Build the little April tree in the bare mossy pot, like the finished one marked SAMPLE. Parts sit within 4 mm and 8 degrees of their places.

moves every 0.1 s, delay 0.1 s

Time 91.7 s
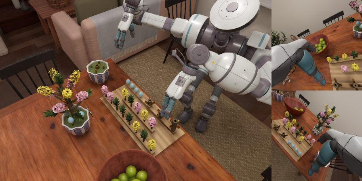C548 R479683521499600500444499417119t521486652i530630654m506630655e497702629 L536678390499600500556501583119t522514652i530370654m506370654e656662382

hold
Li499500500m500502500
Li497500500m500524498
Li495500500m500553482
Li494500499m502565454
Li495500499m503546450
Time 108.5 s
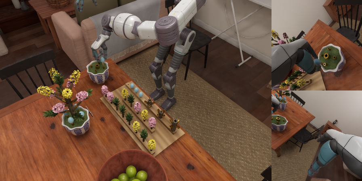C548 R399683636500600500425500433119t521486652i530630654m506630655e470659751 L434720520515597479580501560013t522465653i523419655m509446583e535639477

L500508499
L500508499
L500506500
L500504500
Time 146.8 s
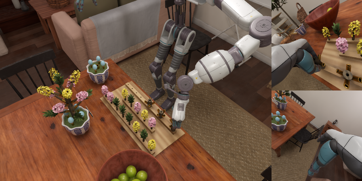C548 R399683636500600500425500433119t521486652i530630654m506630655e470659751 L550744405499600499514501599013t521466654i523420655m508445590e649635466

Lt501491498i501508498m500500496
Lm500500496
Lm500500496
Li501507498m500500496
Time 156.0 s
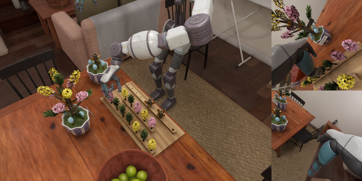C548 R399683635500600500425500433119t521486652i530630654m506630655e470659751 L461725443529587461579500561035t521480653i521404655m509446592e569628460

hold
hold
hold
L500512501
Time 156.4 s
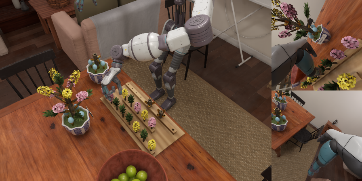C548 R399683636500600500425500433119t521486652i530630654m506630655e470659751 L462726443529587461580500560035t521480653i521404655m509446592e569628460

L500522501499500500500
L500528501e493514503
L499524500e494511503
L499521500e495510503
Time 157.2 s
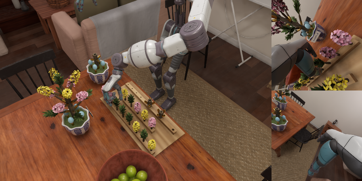C548 R399683636500600500425500433119t521486652i530630654m506630655e470659751 L461740443530587460580501560035t521480653i521404655m509446592e566636462

Lt500497500i500502500
Lt501494500i501505500
Li501505500
Lt500495500i500505500
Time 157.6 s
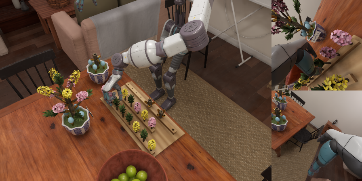C548 R399683636500600500425500433119t521486652i530630654m506630655e470659751 L461740443529587460580501560028t521475653i522408655m509446592e566636462

Lt500496500i500505500
Lt500496500i501505500
Lt500501500i500501500
Lt500497499i500503499m500500499
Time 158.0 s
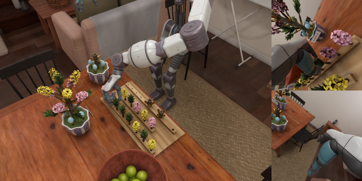C548 R399683636500600500425500433119t521486652i530630654m506630655e470659751 L461740443529587460580501560024t521473654i522411655m509446592e566636462

Lt500495499i500504499m500500496
Li500505499
Lm500500496
Lm500500496
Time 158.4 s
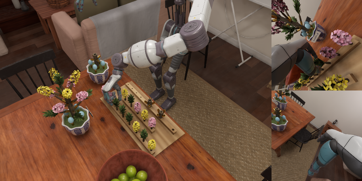C548 R399683636500600500425500433119t521486652i530630654m506630655e470659751 L461740443529587460580501560022t521472653i522412654m509446588e566636462

Lm500500496
L500498500
L500488500
L501475501
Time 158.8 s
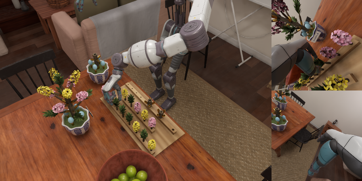C548 R399683636500600500425500433119t521486652i530630654m506630655e470659751 L461738443529587460580501560022t521472653i522413654m509446584e566635462

L504464505504500503500m500499499e517479493
L508458510508500506500e528476491
L511453515512500508500e538477489
L514454521515501510500e544481490
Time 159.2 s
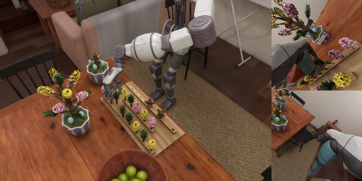C548 R399683636500600500425499433119t521486652i530630654m506630655e470659751 L464721447522592468580502560022t521471653i522413654m509445583e577626458

L514458526516500511500e545486492
L511459528516500511500e541488495
L507464530517500511500e536492496
L504469532517500511500e531496497
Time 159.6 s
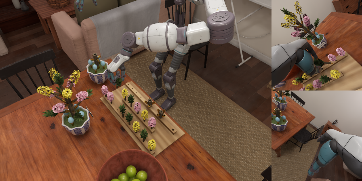C548 R399683636500600500425499433119t521486652i530630654m506630655e470659751 L468704460506599490580502560022t521471653i522413654m509445583e595621456

L498473534517500511500e523499499
L492477536517500511500e516501500
L484485537517500511500e506506500
L477495538517501511500t501496500e496513500
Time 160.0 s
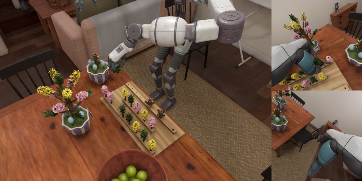C548 R399683636500600500425499433119t521486652i530630654m506630655e470659751 L464695475489599513580501560022t521471653i522413654m509445583e601622456

L469503535516500512500e487518500
L464509531515500511500e481521501
L467513524513500509500e480521502
L472511517509500507500
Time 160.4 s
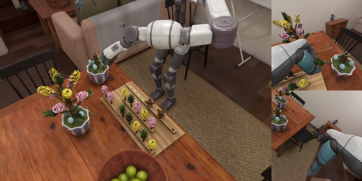C548 R399683636500600500425500433119t521486652i530630654m506630655e470659751 L449697489475591532580500560021t522471653i522413654m509445583e594629456

L482509510506500505500
L489506506
L496502502501500502500t500496499i500504500
L499501501
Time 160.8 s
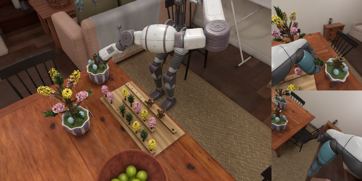C548 R399683636500600500425500433119t521486652i530630654m506630655e470659751 L444700492471588537580501559021t522470653i522413654m509445583e590633457

hold
Lt500495499i501505499
L499501500
L498502502
L497503505
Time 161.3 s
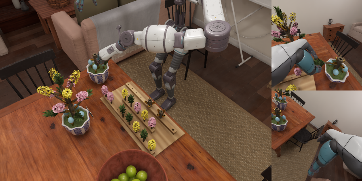C548 R399683636500600500425500433119t521486652i530630654m506630655e470659751 L443700492471588537580501560020t522470653i523413655m509445583e590634457

L496504506
L497504505499499500500
L498503504
L498502504500499500500
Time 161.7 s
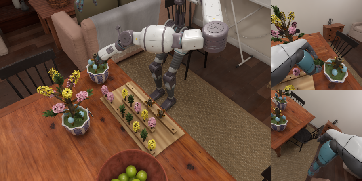C548 R399683636500600500425500433119t521486652i530630654m506630655e470659751 L442702494471588536580501560020t522470653i523414655m509445583e588635457

L498503506500498500500
L498505508500497500500
L497506509
L495505508
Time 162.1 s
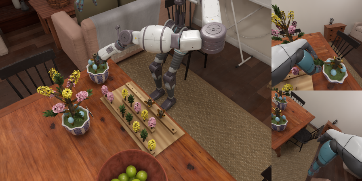C548 R399683636500600500425500433119t521486652i530630654m506630655e470659751 L441703497470588536578501563020t522470653i523414655m509445583e586638458

L496503505e494498501
Le497496500
hold
hold
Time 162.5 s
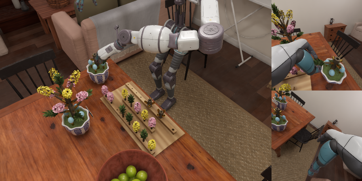C548 R399683636500600500425500433119t521486652i530630654m506630655e470659751 L440704499470588536578501563020t521470653i523414655m509445583e584637458

Lt501497500i500503500
Lt500499500i500501500
Lt500501500i500500499
Li500499500
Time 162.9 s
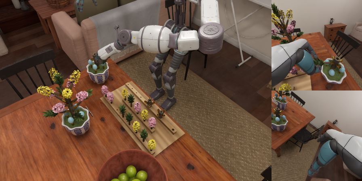C548 R399683636500600500425500433119t521486652i530630654m506630655e470659751 L440704499470588536578501563021t521470653i522413655m509445583e585637458

Lt500501500
Lt500501500i500499500
Lt500503500i500497500
Lt501505500i500496500
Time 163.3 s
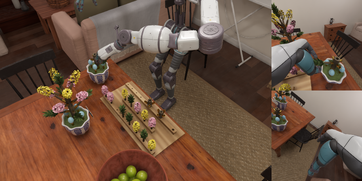C548 R399683636500600500425500433119t521486652i530630654m506630655e470659751 L440704499470588536578501563024t521472653i522411655m509445583e584637458

Lt501503500m500500501
Lt500502500m500501505
L502499498t500501500m500501507
L508493489499501499500t499505500i499496500m500500506
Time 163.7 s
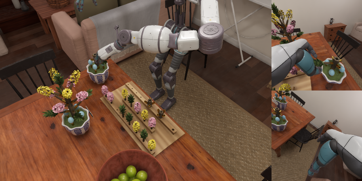C548 R399683636500600500425500433119t521486652i530630654m506630655e470659751 L440704499470588536578501563028t522476653i522408655m509446588e585637458

L515487479498502499500t500505500m500500504
L524489469494505497500
L531497463489508495500m500500502e528479496
L532504462486510494500e526480497
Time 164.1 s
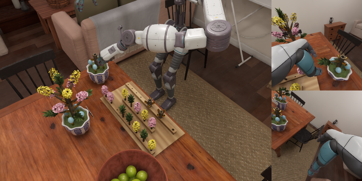C548 R399683636500600500425499433119t521486652i530630654m506630655e470659751 L450701487476593529582503557035t522480653i521404655m509446592e595631456

L530508465485511494500e523484498
L529513468485512494500e520488498
L528513470485512494500
L527514471485511493500
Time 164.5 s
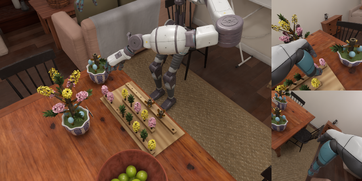C548 R399683636500600500425500433119t521486652i530630654m506630655e470659751 L463706472488599511591507541035t522480653i521404655m509446593e604625456

L527515471485511493500
L528518471485511493500e514495501
L528522471485511494500e515496501
L527525472486511494500
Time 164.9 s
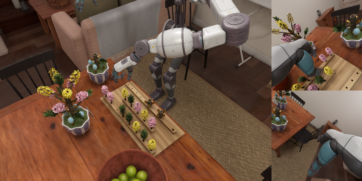C548 R399683636499600500425499433119t521486652i530630654m506630655e470659751 L476713459497599490597505524035t522480653i521404655m509446593e610623456

L527529473487510494500
L520526480490508496500
L512521488493505497500
L505513495
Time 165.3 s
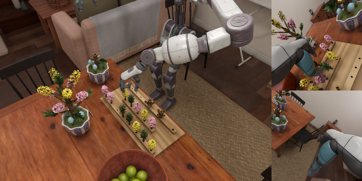C548 R399683635500600500425499433119t521486652i530630654m506630655e470659751 L485724450502597475599501512035t522480653i521404655m509446593e614626457

L501504499
hold
hold
L500511500
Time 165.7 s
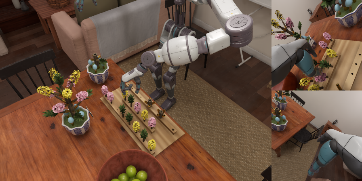C548 R399683636500600500425500433119t521486652i530630654m506630655e470659751 L485725449503597474599501512035t522480653i521404655m509446593e614627457

L500522500499499501500e495510500
L500528501
L500524500
L500521500
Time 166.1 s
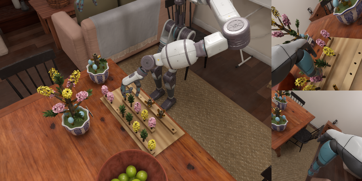C548 R399683635500600500425500433119t521486652i530630654m506630655e470659751 L485735449502596474599501513035t522480653i521404655m509446593e612631457

L500516500
L500509500
L500503500
hold
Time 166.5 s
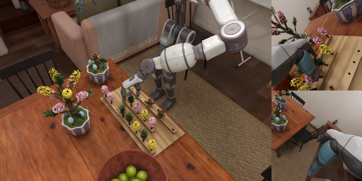C548 R399683636500600500425500433119t521486652i530630654m506630655e470659751 L485740449502596473599501513035t522480653i521404655m509446593e611634457

Lt500498500i500502500
Lt500495500i501505500
Lt500495500
Lt500496500i501505500
Lt500496500i500505500
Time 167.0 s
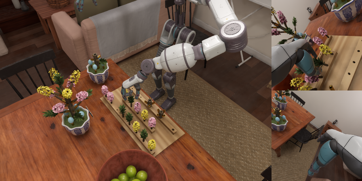C548 R399683636500600500425500433119t521486652i530630654m506630655e470659751 L485740449502596473599501513029t522476653i522409655m509446593e611634457

Li500505500
Lt500496500i500505500
Lt500499500i500502500
Lt500496499i500504499m500500497
Lm500501496
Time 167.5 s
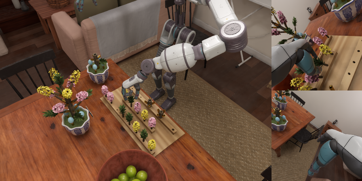C548 R399683636500600500425500433119t521486652i530630654m506630655e470659751 L485740449502596473599501513024t522474653i522413655m509446592e611634457

Lt500494499i501505499m500501496
Lm500500496
Lm500500496
Lm500500497
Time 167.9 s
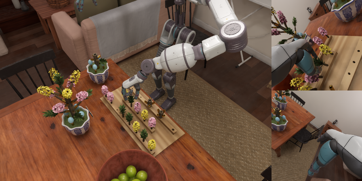C548 R399683636500600500425500433119t521486652i530630654m506630655e470659751 L485740449502596473599501513022t521473653i523414655m509446586e611634457

Lm500499497
L500498500
L500488500
L500475500e505486499
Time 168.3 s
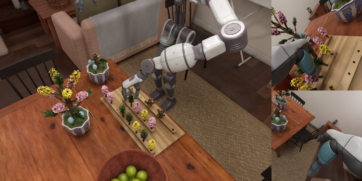C548 R399683636500600500425500433119t521486652i530630654m506630655e470659751 L485738449502596473599501513022t521472653i523414655m509445584e612633457

L500464502498501502500e511483500
L500457507496501504500e516485501
L499452512494502506500e519488501
L497452519493503508500e519492502
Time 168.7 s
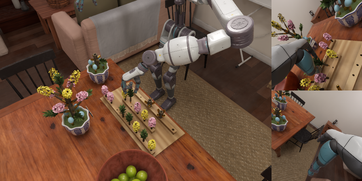C548 R399683636500600500425500433119t521486652i530630654m506630655e470659751 L485720452496595468599508511022t521472653i523414654m509445584e618627457

L495454527492503509500e515496502
L492457533491503509500e509498501
L492467541491503509500e501504500
L489472546491503510500e495508499
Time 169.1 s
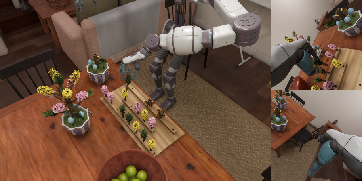C548 R399683636500600500425500433119t521486652i530630654m506630655e470659751 L481702465482588457598522504022t521472653i523414654m509445584e622626458

L488478550490503511500e487513499
L487484552490504511500e479518499
L487489553490504511500e472520499
L486494554489504511500e465524499
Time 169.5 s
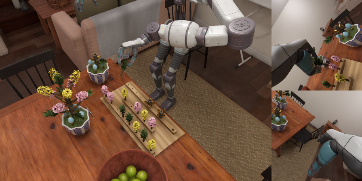C548 R399683636500600500425500433119t521486652i530630654m506630655e470659751 L475693486467577446593536495022t521472653i523414654m509445584e615633457

L485497555489504511500e459528501
L485501555490504511500e455532504
L484504555490503511500e451535508
L484506555490503511500e448537512
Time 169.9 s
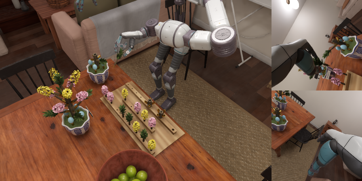C548 R399683636500600500425500433119t521486652i530630654m506630655e470659751 L468692508453562437586549484022t521472653i523414654m509445584e596645458

L483509554490503510500t502496500e447538516
L482512553490503509500e447538519
L481513552491503509500e448537523
L481514549492503509500e452534525
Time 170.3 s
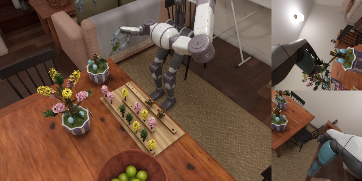C548 R399683636500600500425500433119t521486652i530630654m506630655e470659751 L460695530443546432577558474022t523472653i523414654m509445584e574661466

L483515539494503507500e462527522
L485513527495502504500e472519518
L489510514497501502500e484512511
L492507505499501502500e492506506
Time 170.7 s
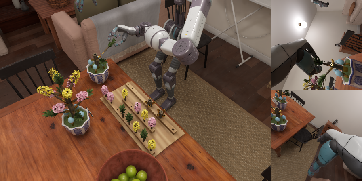C548 R399683636500600500425500433119t521486652i530630654m506630655e470659751 L453700543438536430572561467021t523472653i523414654m509445584e561670473

L496504501
hold
hold
Lt499496499i500505499
L499501499
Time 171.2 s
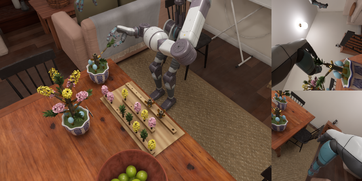C548 R399683636500600500425500433119t521486652i530630654m506630655e470659751 L452701543437536431571562467021t523472653i523414654m509445584e560670474

L497503498498498500500
L495505497497497500500
L495505497498498500500
L496503498
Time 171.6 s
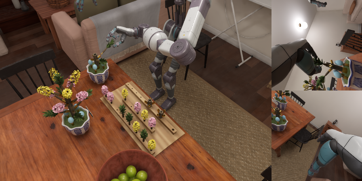C548 R399683636500600500425500433119t521486652i530630654m506630655e470659751 L450702542439534428572561467021t522472653i523415654m509445584e559672475

L497503498
L497503497
L495504496
L493505495
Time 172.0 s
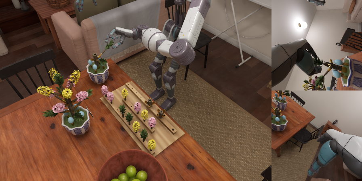C548 R399683636500600500425500433119t521486652i530630654m506630655e470659751 L449703541439534428572561467021t522472653i523415654m509445584e559672475

L493506495e497498501
L493505495
L496503497
hold
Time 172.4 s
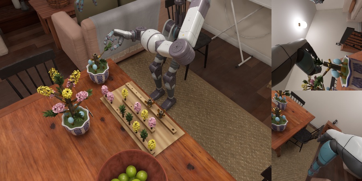C548 R399683636500600500425500433119t521486652i530630654m506630655e470659751 L446705538439534428572561467021t522471653i523415654m509445584e558671475

hold
hold
hold
L499500500
hold
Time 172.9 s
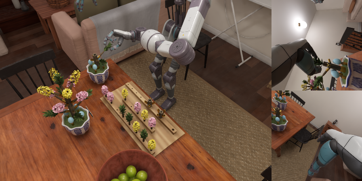C548 R399683636500600500425500433119t521486652i530630654m506630655e470659751 L446706538439534428572561467021t522471653i523415654m509445584e559671475

hold
hold
L499501499t500498500i500502500
Lt500501500i500501500
Li500499500
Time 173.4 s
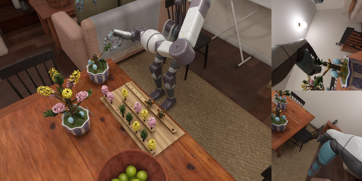C548 R399683636500600500425500433119t521486652i530630654m506630655e470659751 L446706538439534428572561467022t521472653i522414654m509445584e558671475

Lt500501500
Lt500501500i500499500
Li500499500
Lt500504500i499496500
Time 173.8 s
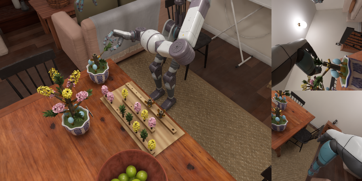C548 R399683636500600500425500433119t521486652i530630654m506630655e470659751 L446706538439534428572561467024t521474653i522413654m509445584e558671475

hold
Lt501502500i500498500
Li500499500m500500502
L505495503500499500500t500502500i499497500m500500505
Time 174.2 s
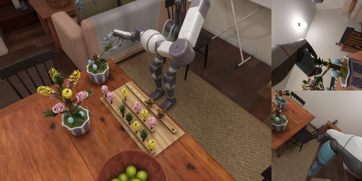C548 R399683636500600500425500433119t521486652i530630654m506630655e470659751 L446706538439534428572561467029t522477653i522410654m509445584e558671475

L514487509t500504500i500495500m500500507
L520482500501497498500i500495500m500500506e508494494
L521483477502494496500i500497500e518485486
L518486457503491494500m500500502e527480481
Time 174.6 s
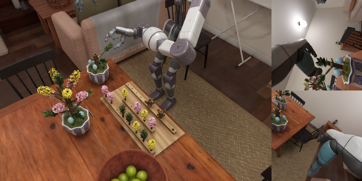C548 R399683636499600500425499433119t521486652i530630654m506630655e470659751 L453699536443536426575559471035t521480653i522404654m509446592e562669472

L515493449505490493500e530482481
L511496446505489493500e528483484
L508500446505488492500e526484487
L507501446505487491500e522484489
